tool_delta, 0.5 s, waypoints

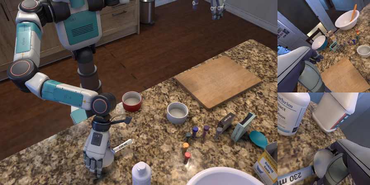R -133 745 384, 1 100 1, -28 1 -96, 79, tips 15 1 122, 21 103 119, 4 86 123, -12 84 120, -28 87 105. L 264 412 855, 0 100 0, -56 0 83, 93, tips 15 10 122, 21 -103 119, 4 -105 123, -13 -106 119, -28 -102 98. Camera 774, 0 71 70, 100 1 0

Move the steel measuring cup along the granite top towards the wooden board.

R502498486501500500479t502535496i499482504m500491499r500507500l500504499 L500500500
